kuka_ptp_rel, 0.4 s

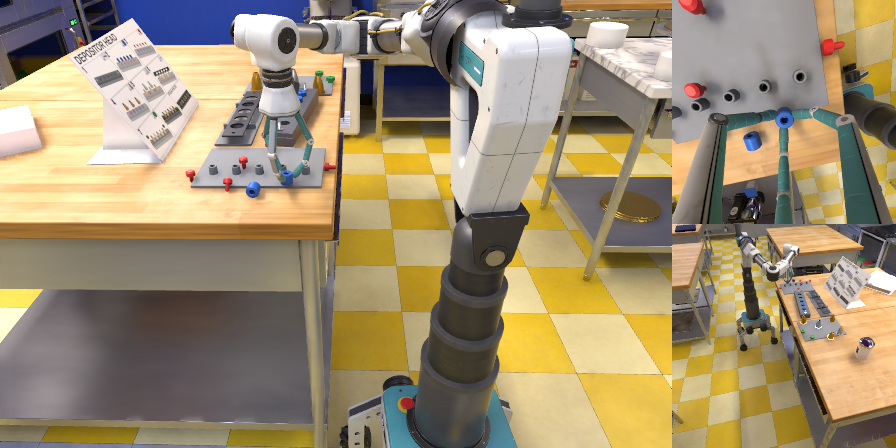R joints 47 70 -41 125 -99 102 97, 362 -281 936, 0 0 -100, -65 76 0, 23, tips 0 -18 198, 17 11 199, -14 8 199. Torso joints 361. Base. Camera 280 666 1438, -2 -83 -56, -100 4 -2

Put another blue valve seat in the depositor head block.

PTP_REL {A1 1.59, A2 7.63, A3 4.34, A4 -2.82, A5 6.69, A6 0.78, A7 -7.55}
GRIP(8.8)
